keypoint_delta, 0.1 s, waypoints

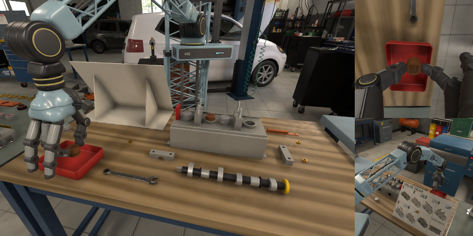R -308 305 406, -1 100 0, -28 0 -96, 26, tips 0 -26 175, 30 99 175, 0 24 178, -30 94 176. Base. Camera 394, 0 47 88, 100 0 0

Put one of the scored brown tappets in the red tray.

R499506500494500486502500513t500517494i500500500m500471488r500500500 B501500500
